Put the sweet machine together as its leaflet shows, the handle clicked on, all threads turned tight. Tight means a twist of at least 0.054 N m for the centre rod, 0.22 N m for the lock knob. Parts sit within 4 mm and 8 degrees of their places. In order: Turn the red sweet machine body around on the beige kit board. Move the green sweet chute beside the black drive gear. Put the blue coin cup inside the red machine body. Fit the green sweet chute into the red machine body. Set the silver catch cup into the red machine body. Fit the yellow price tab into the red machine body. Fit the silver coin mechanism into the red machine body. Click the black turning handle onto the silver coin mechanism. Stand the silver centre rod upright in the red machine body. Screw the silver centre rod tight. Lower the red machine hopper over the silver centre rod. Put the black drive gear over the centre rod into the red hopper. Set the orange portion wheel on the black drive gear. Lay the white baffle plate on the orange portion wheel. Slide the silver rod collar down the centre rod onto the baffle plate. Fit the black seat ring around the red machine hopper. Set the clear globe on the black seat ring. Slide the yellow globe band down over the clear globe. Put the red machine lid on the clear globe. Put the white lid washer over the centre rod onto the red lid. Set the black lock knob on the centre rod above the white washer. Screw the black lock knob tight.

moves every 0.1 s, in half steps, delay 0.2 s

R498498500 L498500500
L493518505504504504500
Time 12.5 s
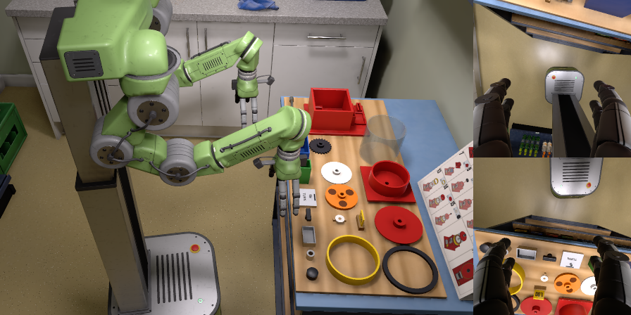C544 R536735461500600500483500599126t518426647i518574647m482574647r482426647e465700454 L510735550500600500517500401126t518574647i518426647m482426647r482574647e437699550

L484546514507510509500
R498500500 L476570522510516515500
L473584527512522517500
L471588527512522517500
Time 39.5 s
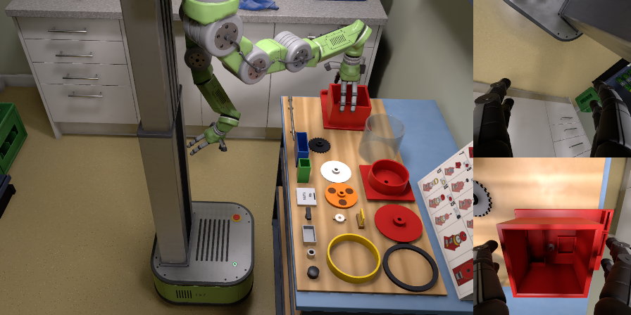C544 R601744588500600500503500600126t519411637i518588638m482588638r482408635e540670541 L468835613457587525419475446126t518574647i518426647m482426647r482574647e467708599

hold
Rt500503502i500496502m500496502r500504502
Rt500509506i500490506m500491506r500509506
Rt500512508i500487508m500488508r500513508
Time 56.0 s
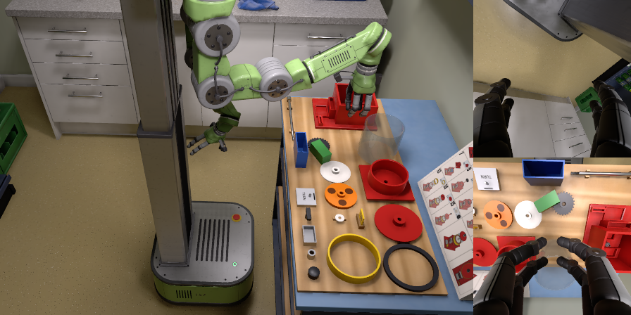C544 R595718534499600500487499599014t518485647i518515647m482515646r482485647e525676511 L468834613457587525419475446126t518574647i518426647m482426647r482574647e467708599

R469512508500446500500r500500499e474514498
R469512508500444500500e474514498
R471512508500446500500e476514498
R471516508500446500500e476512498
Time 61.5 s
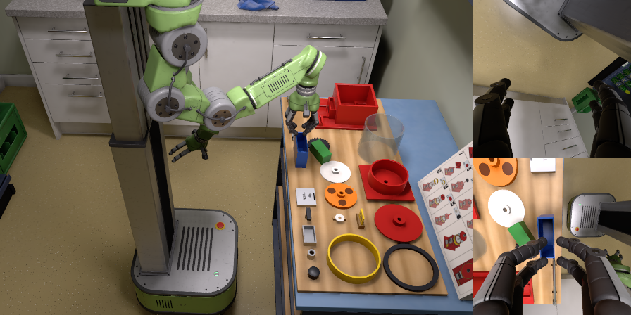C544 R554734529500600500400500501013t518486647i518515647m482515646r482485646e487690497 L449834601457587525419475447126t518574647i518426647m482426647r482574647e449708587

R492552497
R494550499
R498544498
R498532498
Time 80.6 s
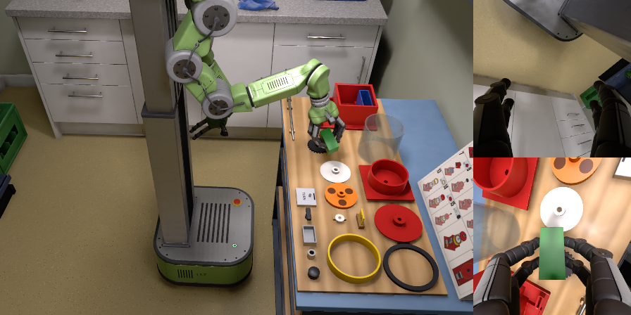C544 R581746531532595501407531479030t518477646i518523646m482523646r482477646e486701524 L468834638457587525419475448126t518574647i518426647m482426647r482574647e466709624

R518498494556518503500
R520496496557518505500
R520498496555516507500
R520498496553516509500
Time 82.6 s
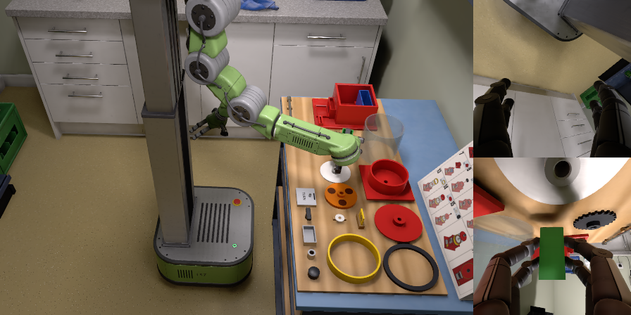C544 R594749531525558578405501530030t518477646i518523646m482523646r482477646e509699513 L468834638457587525419475448126t518574647i518426647m482426647r482574647e466709624

hold
R498512500
R498524500
R498528500
R498524500502500500500
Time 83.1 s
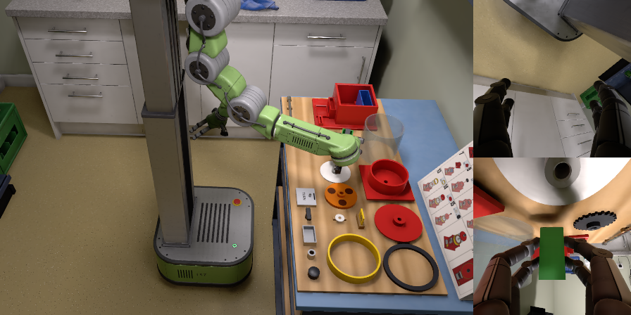C544 R594751531525558578405501530030t518477646i518523646m482523646r482477646e510700513 L468834638457587525419475448126t518574647i518426647m482426647r482574647e466709624

R500518500
R498514500
R498506500
hold
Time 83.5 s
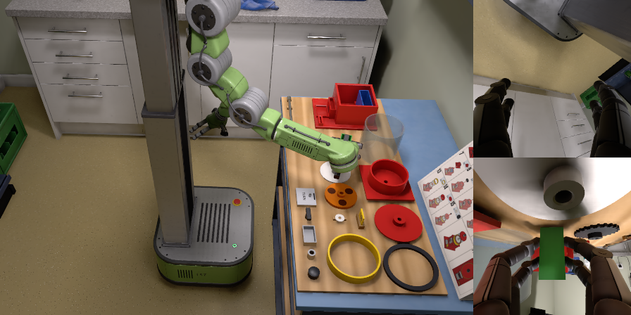C544 R594756531525557579404501530030t518477646i518523646m482523646r482477646e511700512 L468834638457587525419475448126t518574647i518426647m482426647r482574647e466709624

hold
Rt500507498i500490497m500490497r500510497
Rt500501500i500499500m500499500r500501500
Rt500499500i500501500m500501500r500499500
Rt500498500i500501500m500501500r500498500
Rt500498500i500502500m500502500r500498500
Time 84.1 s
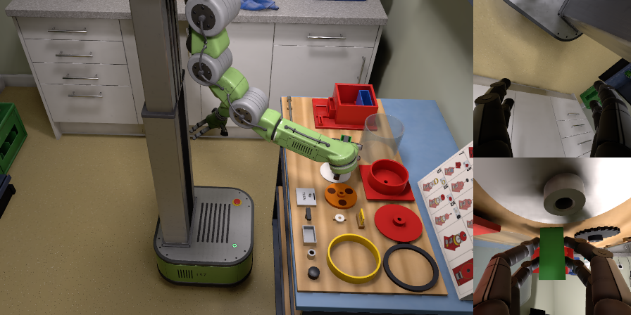C544 R594757531525557578404501530035t518475647i518525647m482525646r482474647e511700512 L468834638457587525419475448126t518574647i518426647m482426647r482574647e466709624

Rt500498500i500502500m500503500r500498500
Rt500494500i500506500m500507500r500494500
Rm500506500
hold
Ri500502500
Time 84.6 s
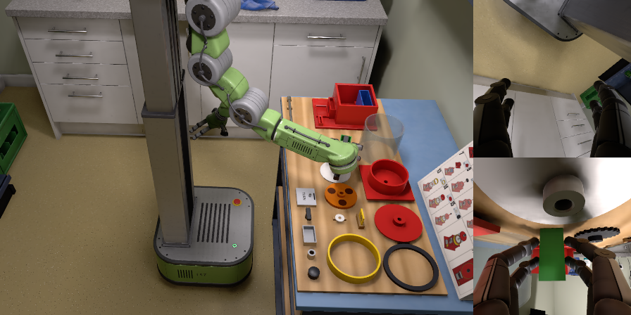C544 R594757531525557578404501530044t518470647i518530647m482530647r482470647e511700512 L468834638457587525419475448126t518574647i518426647m482426647r482574647e466709624

hold
Ri500501500
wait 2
R498478498
R495458494
R492448479
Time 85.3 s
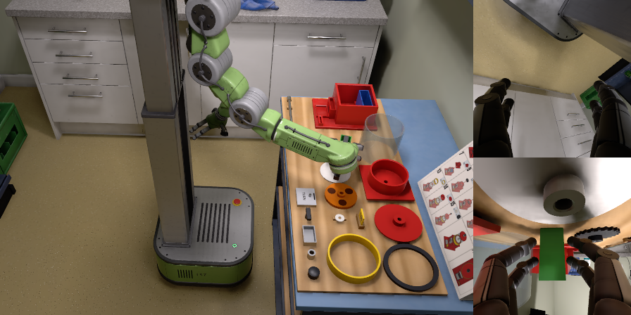C544 R594754531525557578405501530048t518468647i518532647m482532647r482468647e510700512 L468834638457587525419475448126t518574647i518426647m482426647r482574647e466709624

R489450467498500502500t500498500i500502500m500502500r500498500
R492460477495510511500
R497470492490522523500
R498478504485530532500
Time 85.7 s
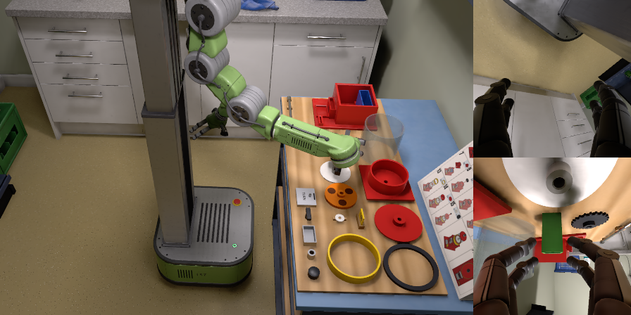C544 R593745526526559576406499533050t518467647i518533647m482533647r482467647e508698512 L468834638457587525419475448126t518574647i518426647m482426647r482574647e466709624

R501480508483536534500
R501482510483542534500
R503482510481544534500
R503484510483546532500
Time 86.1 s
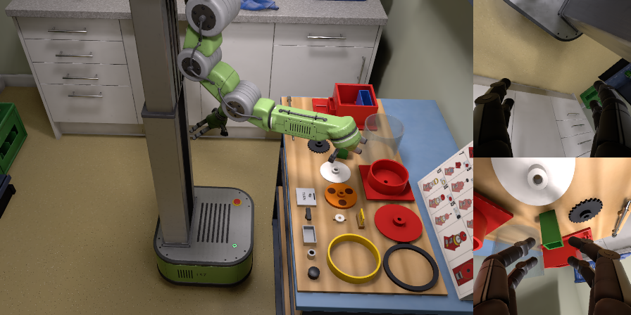C544 R593742526528574561420483557051t518466647i518534647m482534646r482467647e504696516 L468834638457587525419475448126t518574647i518426647m482426647r482574647e466709624

R503484510482548528500
R501484512482548526500
R503482512482550524500
R503484512482552520500
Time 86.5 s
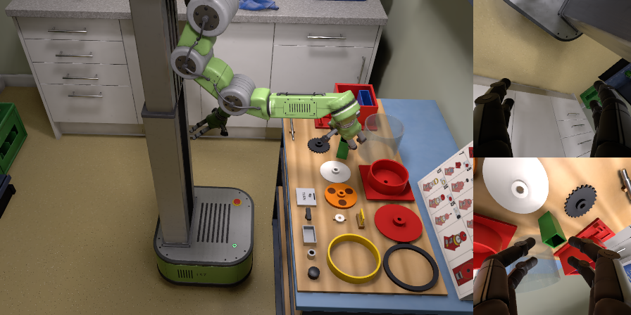C544 R594738528528588538453478585051t518466647i518534647m482534646r482467647e501693520 L468834638457587525419475448126t518574647i518426647m482426647r482574647e466709624

R503486512482552518500
R503486512483552514500
R503486510483554512500
R503484510483554510500
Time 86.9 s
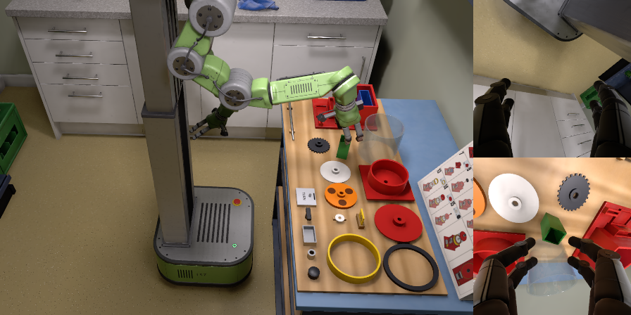C544 R595736530528594518486486598051t518466647i518534647m482534646r482466647e501690523 L468834638457587525419475448126t518574647i518426647m482426647r482574647e466709624

R505484512482552506500
R507488513484542503500
R507492513490530501500
R505500508496516500500
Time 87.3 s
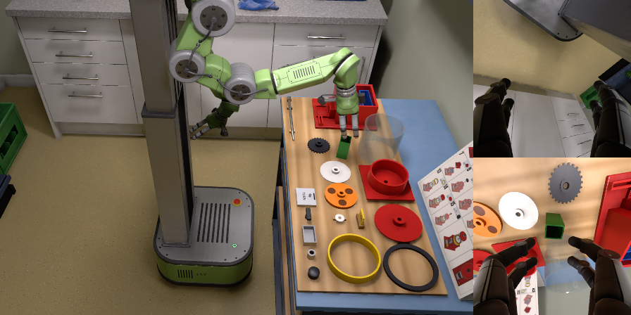C544 R596733532526597494525499597051t518466647i518534647m482534646r482466647e504687526 L468834638457587525419475448126t518574647i518426647m482426647r482574647e466709624

R502506502
R500510498
R498508498
R498506500
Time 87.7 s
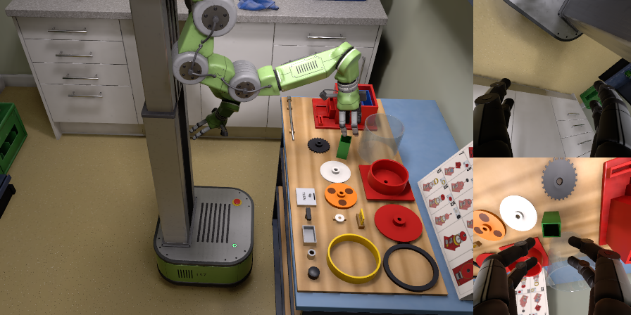C544 R597734532525596492529500596051t518466647i518534647m482534646r482466647e506687526 L468834638457587525419475448126t518574647i518426647m482426647r482574647e466709624

R500504500
R500502500
R500502500
hold
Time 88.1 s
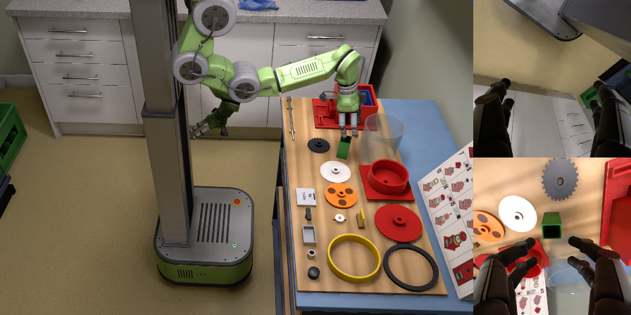C544 R597735532525596492529500596051t518466647i518534647m482534646r482466647e506687526 L468834638457587525419475448126t518574647i518426647m482426647r482574647e466709624

hold
hold
R500518498
R504536498
R506544497500500502500
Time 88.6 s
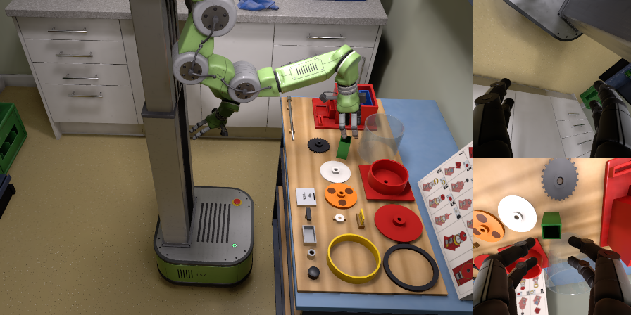C544 R597737532525596492529500596051t518466647i518534647m482534646r482466647e506688526 L468834638457587525419475448126t518574647i518426647m482426647r482574647e466709624

R506542497
R504536498
R502526498
R500512500
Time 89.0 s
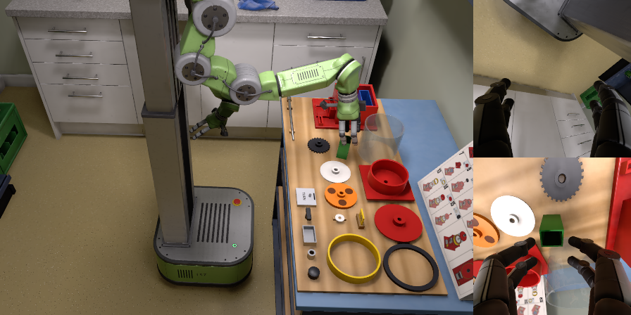C544 R598745532524597492529500596051t518466647i518534647m482534646r482466647e507690526 L468834638457587525419475448126t518574647i518426647m482426647r482574647e466709624

hold
hold
Rt500503500i500497500m500497500r500503500
Rt500508500i500492500m500492500r500508500
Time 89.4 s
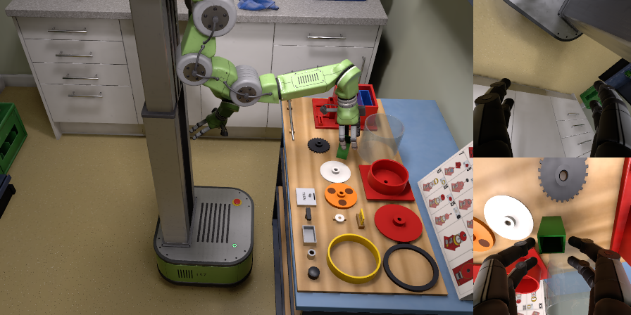C544 R598747532524597492529500596051t518466647i518534647m482534646r482466647e507691526 L468834638457587525419475448126t518574647i518426647m482426647r482574647e466709624

Rt500512500i500488500m500488500r500512500
Rt500512500i500488500m500488500r500512500
Rt500506500m500488500r500512500
Rt500504499i500493498m500497499r500503499
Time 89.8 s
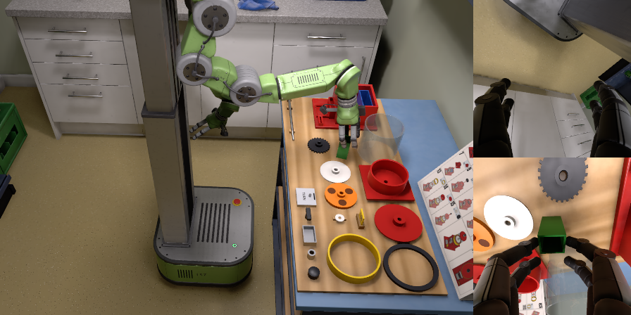C544 R598747532524597492529500596036t518475647i518527647m482524647r482476647e507691526 L468834638457587525419475448126t518574647i518426647m482426647r482574647e466709624

Rt500508497i500487496m500494497r500507497
Rt500512495i500481493m500490495r500510495
Ri500482494m500491496
Rt500515495i500480494m500491497r500509497
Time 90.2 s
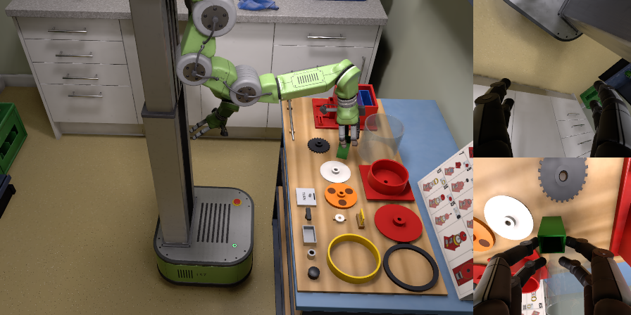C544 R598747532524597492529500596035t518475647i518526647m482513643r482487643e507691526 L468834638457587525419475448126t518574647i518426647m482426647r482574647e466709624

hold
hold
hold
R498492500
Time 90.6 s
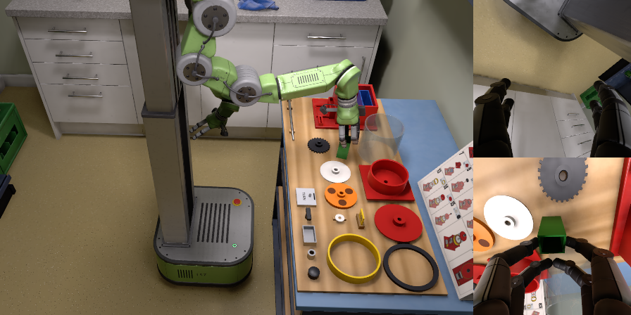C544 R598747532524597492529500596034t518475647i518526647m482508641r482493642e507691526 L468834638457587525419475448126t518574647i518426647m482426647r482574647e466709624

R498480500
R500460502
R501444508
R503432532500496500500e513482509
R505430558500492500500e522482516 Le508498499
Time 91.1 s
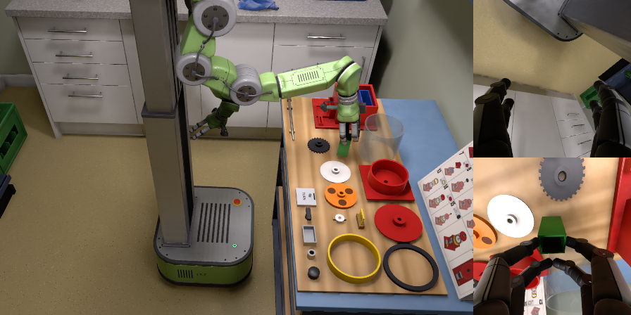C544 R599740532525597492529500596034t518475647i518526647m482508641r482493642e508688527 L468834638457587525419475448126t518574647i518426647m482426647r482574647e466709624

R509434579500488500500
R512438589500486500500
R513444593500486502500
R513446595502486502500
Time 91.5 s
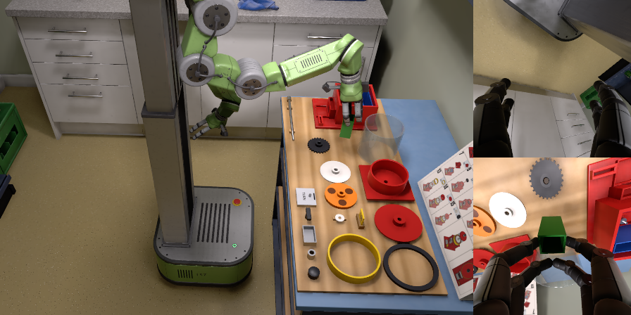C544 R601726548525597494521500598034t518475647i518526647m482508641r482493642e513684531 L468834638457587525419475447126t518574647i518426647m482426647r482574647e467708624

R513452599502486500500
R511462601500486500500
R512476603502486500500
R513490601502486500500
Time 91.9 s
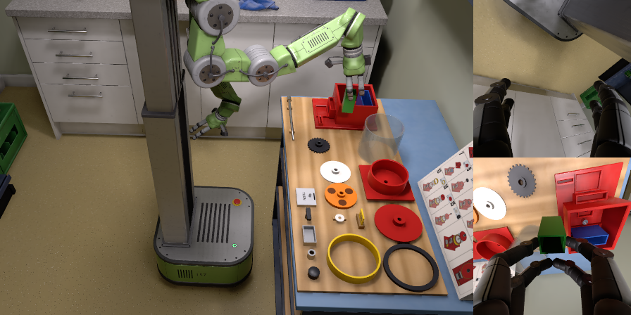C544 R603717566525597496513500599034t518475647i518526647m482508641r482493642e520677540 L468834638457587525419475448126t518574647i518426647m482426647r482574647e467708624

R512504583502490500500
R507512560502494500500
R501516530
R499512506
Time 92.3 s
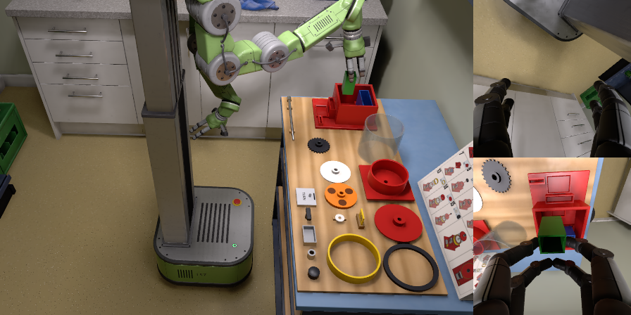C544 R606716586525597499505500600034t518475647i518526647m482508641r482493642e526673548 L468835638457587525419475448126t518574647i518426647m482426647r482574647e467708624

R498508496
R498506496
R498506498
R498504498
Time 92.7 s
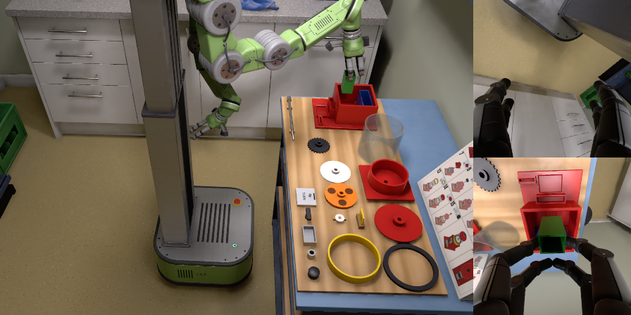C544 R606719588525597499504500600034t518475647i518526647m482508641r482493642e526674549 L468834638457587525419475448126t518574647i518426647m482426647r482574647e467708624

R498502498
R498500498
R498500498
hold
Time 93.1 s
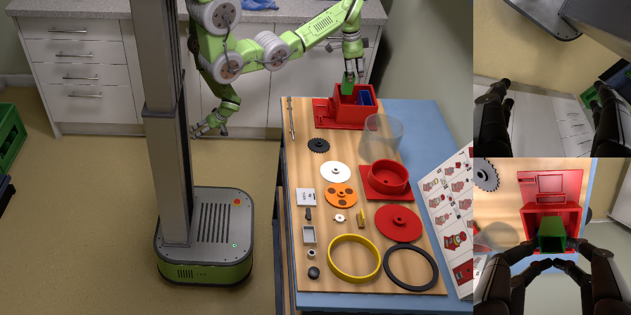C544 R606720588525597499504500600034t518475647i518526647m482508641r482493642e526674549 L468835638457587525419475448126t518574647i518426647m482426647r482574647e467708624

hold
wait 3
R496498498
hold
hold
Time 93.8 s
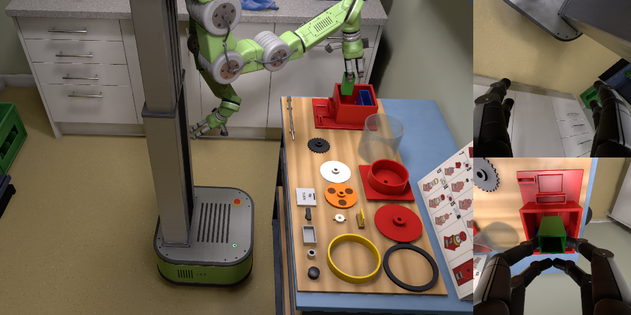C544 R606720588525597499504500600034t518475647i518526647m482508641r482493642e526675549 L468835638457587525419475448126t518574647i518426647m482426647r482574647e467708624

hold
R500510496
R500524496
R500538496
R498550496
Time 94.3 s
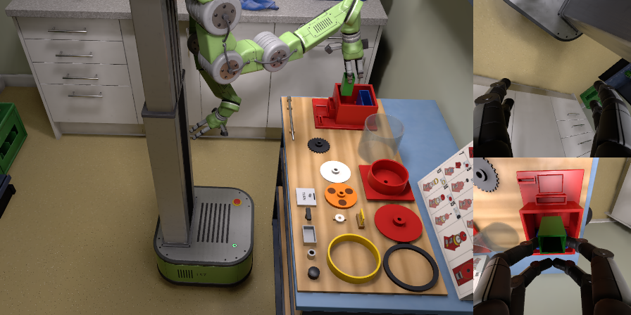C544 R606722588525597499504500600034t518475647i518526647m482508641r482493642e526676548 L468835638457587525419475448126t518574647i518426647m482426647r482574647e467708624

R498560498
R498566498
R498562498
R498552498
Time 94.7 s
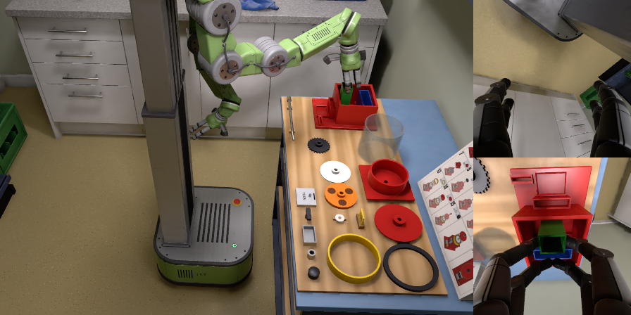C544 R606735588525597499504500600034t518475647i518526647m482508641r482493642e525680548 L468834638457587525419475448126t518574647i518426647m482426647r482574647e467708624

R498538498
R498524498i500479493
R498512498
hold
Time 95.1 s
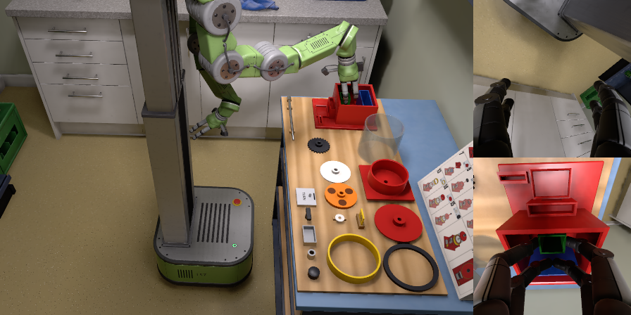C544 R606744588525597499504500600034t518475647i518526647m482508641r482493642e525683548 L468835638457587525419475448126t518574647i518426647m482426647r482574647e467708624

hold
Rt500511497i500484495r500501500
Rt500504499i500494499m500499500r500501500
Rt500499500i500501500m500501500r500499500
Rt500499500i500501500m500502500r500498500
Rt500498500i500502500m500503500r500497500
Rt500498500i500502500m500503500r500497500
Rt500494500i500505500m500509502r500491502
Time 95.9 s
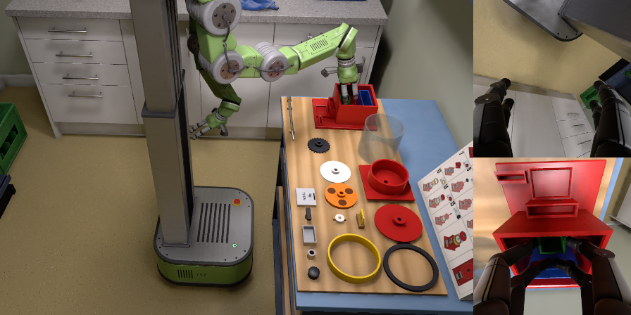C544 R606744588525597500504499600038t518473647i518528647m482509642r482492642e525683548 L468835638457587525419475448126t518574647i518426647m482426647r482574647e467708624

Rt500491500i500508500m500519504r500480504
Rt500494500i500506500m500519504r500480504
Rt500498500i500502500m500516503r500484503
Ri500500499r500491501
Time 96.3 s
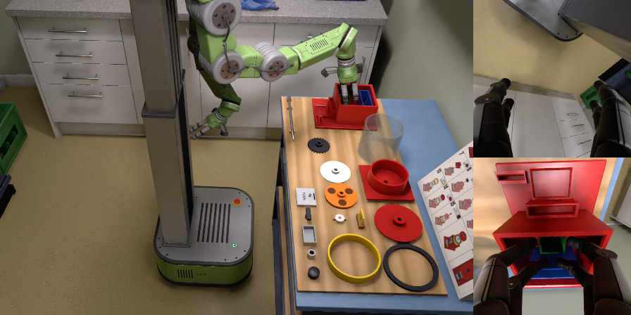C544 R606744588525597499504500600051t518466647i518533647m482521644r482480645e525683548 L468835638457587525419475448126t518574647i518426647m482426647r482574647e467708624

Rm500505501
Rr500497500
hold
hold
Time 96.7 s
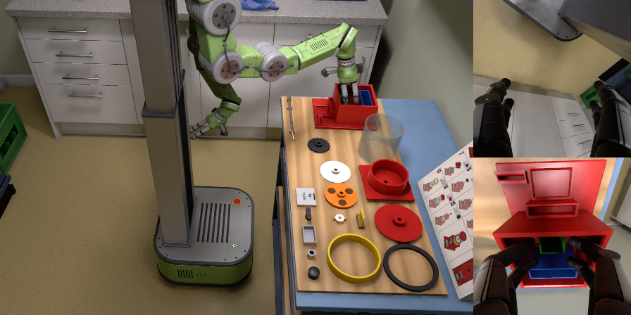C544 R606744588525597499504500600052t518466647i518534646m482533647r482467646e525683548 L468835638457587525419475448126t518574647i518426647m482426647r482574647e467708624

R492478499
R488458497
R483448492
R480452480t500498500i500502500m500503500r500497500
R479464452500500502500t500492500i500508500m500509500r500491500
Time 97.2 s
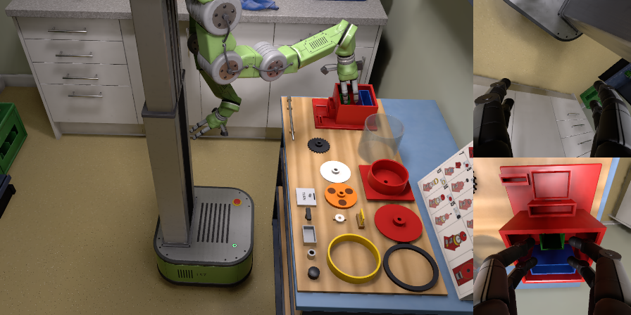C544 R605739587525597500504499600052t518466647i518534646m482533647r482467646e523682547 L468835638457587525419475448126t518574647i518426647m482426647r482574647e467708624

R477478424501500506500t500492500m500509500
R475490404501498506500
R476496396501498506500i500503500
R476502392499500508500e472514458
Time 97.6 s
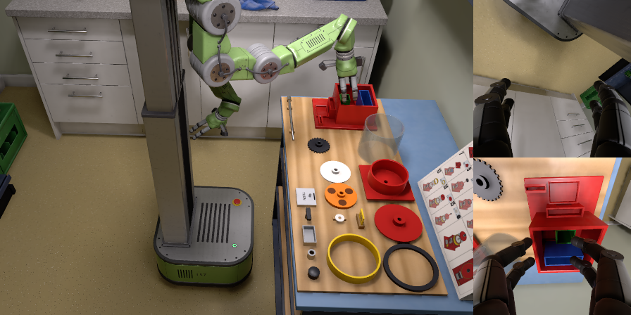C544 R600732573523597500503499600067t518458647i518541646m482541647r482459646e517683539 L468835638457587525419475448126t518574647i518426647m482426647r482574647e467708624

R478502394499500508500e474512462
R478504394499500508500e475510464
R478506396499500506500
R476508394499498506500
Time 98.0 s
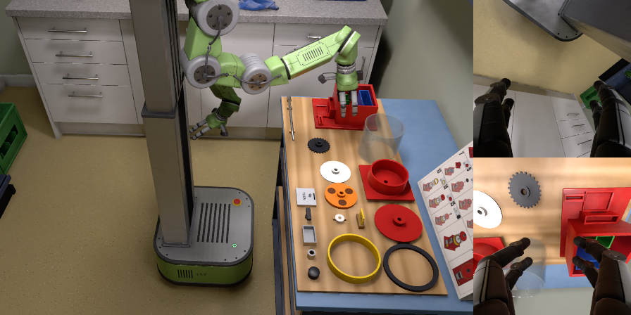C544 R596732553519598501503499600068t518458647i518542646m482542647r482458646e511685530 L468834638457587525419475448126t518574647i518426647m482426647r482574647e467708624

R476510394499498508500
R476512394499500508500
R478512396499500506500
R477514398499500506500
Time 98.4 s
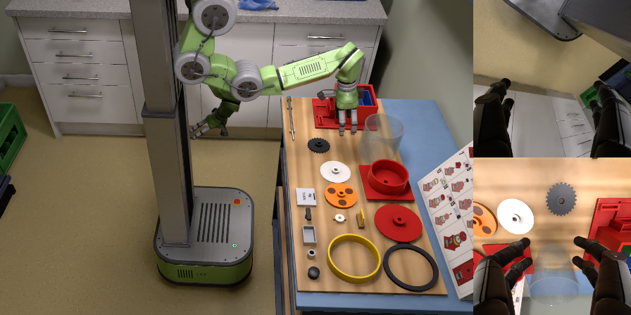C544 R591734531514599501502499600068t518458647i518542646m482542647r482458646e507686524 L468834638457587525419475448126t518574647i518426647m482426647r482574647e467708624

R477516398499500506500
R477518398499500506500
R478516396497498508500
R478516396497498508500
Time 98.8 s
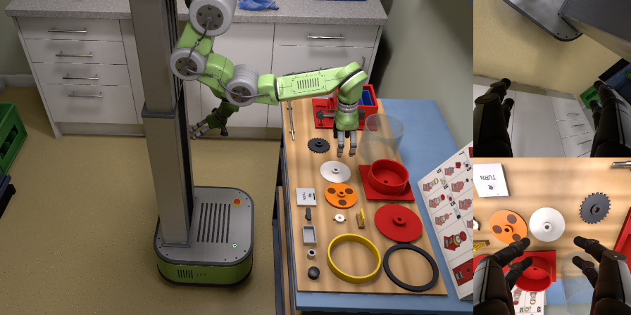C544 R587738509509600501501498600068t518458647i518542646m482542647r482458646e506687520 L468834638457587525419475448126t518574647i518426647m482426647r482574647e467708624

R478516396499500506500
R477518398499500506500
R479516400499500506500
R480514409499500506500
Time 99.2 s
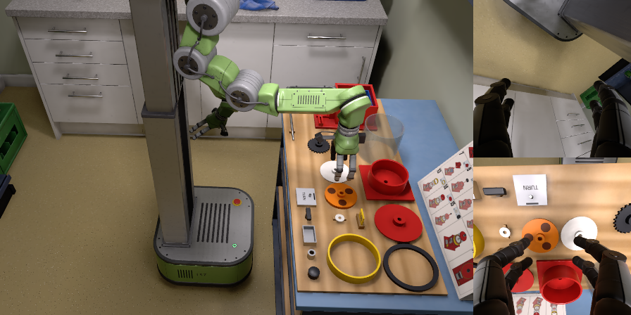C544 R582741487504600501501499600068t518458647i518542646m482542647r482458646e509688514 L468834638457587525419475448126t518574647i518426647m482426647r482574647e467708624

R483512423
R490506457496500502500
R495500486
R498498502498500500500
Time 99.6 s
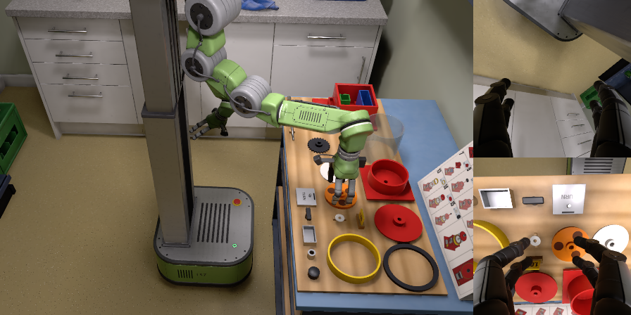C544 R578745469500600501500499600068t518458647i518542646m482542647r482458646e512688507 L468834638457587525419475448126t518574647i518426647m482426647r482574647e467708624

hold
hold
B494493500
B485481500
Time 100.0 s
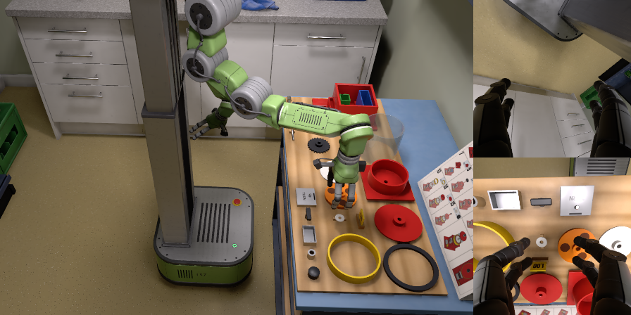C544 R578745468500600500500500600068t518458647i518542646m482542647r482458646e512688508 L468834638457587525419475448126t518574647i518426647m482426647r482574647e467708624

B476468501
B470461501
B467458500
B469462500
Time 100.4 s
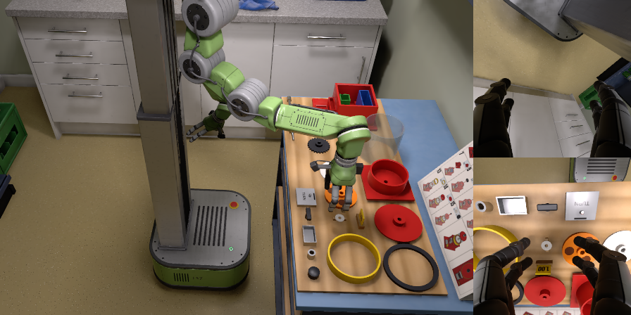C544 R570744458500600500500500600068t518458647i518542646m482542647r482458646e503688497 L460835627457587525419475447126t518574647i518426647m482426647r482574647e458708613

B477470500
B487484500
hold
hold
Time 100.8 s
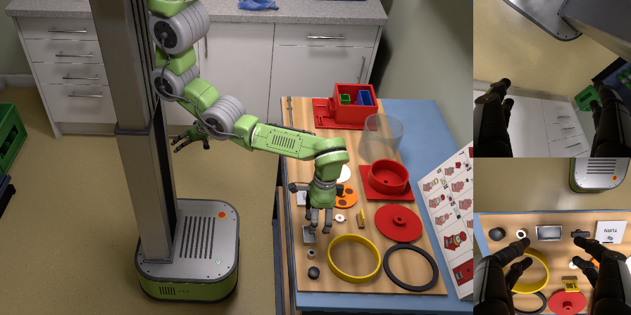C544 R557745443501600501500499600068t518458647i518542646m482542647r482458646e493688484 L448834613458587526418476447126t518574647i518426647m482426647r482574647e447708600

hold
hold
hold
hold
